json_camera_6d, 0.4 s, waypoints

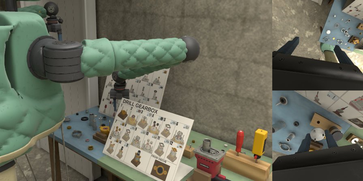R -97 110 1666, -1 95 32, 100 2 -2, 44. L -520 -300 1771, -1 95 32, 81 19 -56, 110. Base. Camera 762, 1 -95 -32
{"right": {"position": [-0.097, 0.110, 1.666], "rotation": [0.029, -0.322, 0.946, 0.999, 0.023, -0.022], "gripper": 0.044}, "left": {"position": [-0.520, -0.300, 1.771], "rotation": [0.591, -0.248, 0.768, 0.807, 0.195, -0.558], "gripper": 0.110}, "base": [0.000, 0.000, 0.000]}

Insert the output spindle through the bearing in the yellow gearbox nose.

{"right": {"position": [-0.147, 0.079, 1.554], "rotation": [0.028, -0.318, 0.948, 0.999, 0.025, -0.022], "gripper": 0.034}, "left": {"position": [-0.520, -0.301, 1.771], "rotation": [0.591, -0.248, 0.768, 0.807, 0.194, -0.558], "gripper": 0.110}, "base": [0.000, 0.000, 0.000]}
